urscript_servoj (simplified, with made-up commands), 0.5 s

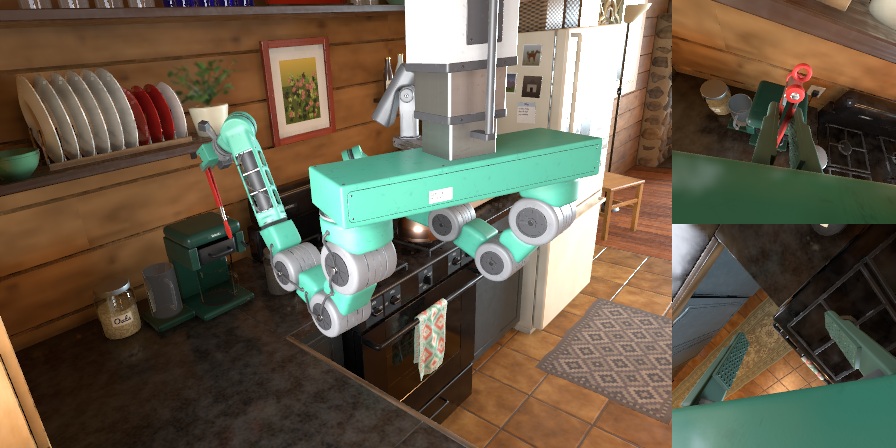R joints -24 36 66 14 138 143 -112, 545 63 235, -3 24 -97, 99 -9 -5, 104. L joints 19 28 68 58 137 115 -36, 601 459 511, 79 35 -51, 41 -91 0, 14. Torso joints 493. Base. Camera -804 557 816, 88 -31 -36, -36 -93 -8
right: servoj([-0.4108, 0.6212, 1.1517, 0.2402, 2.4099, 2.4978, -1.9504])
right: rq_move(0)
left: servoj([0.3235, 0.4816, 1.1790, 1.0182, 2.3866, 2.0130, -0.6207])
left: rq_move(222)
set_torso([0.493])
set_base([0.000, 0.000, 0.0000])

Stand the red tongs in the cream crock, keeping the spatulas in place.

right: servoj([-0.4123, 0.6191, 1.1524, 0.2415, 2.4109, 2.4982, -1.9487])
left: servoj([0.3253, 0.4805, 1.1804, 1.0191, 2.3873, 2.0143, -0.6233])
left: rq_move(255)
set_base([0.045, -0.142, -0.1337])
